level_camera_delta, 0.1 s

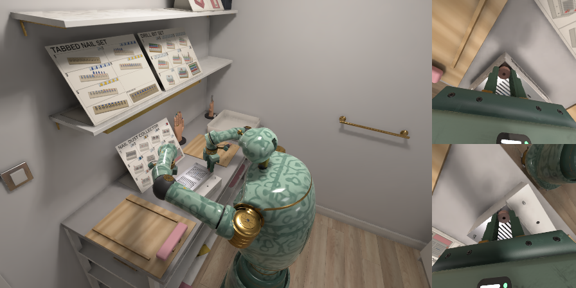R 25 860 1047, 0 100 0, 50 0 -86, 24. L -191 861 900, -1 100 -1, 1 1 100, 24. Base. Camera 971, 4 55 84, 100 -7 0

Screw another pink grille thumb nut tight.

R500500500500554500497 L500501500500554500497 B500500500
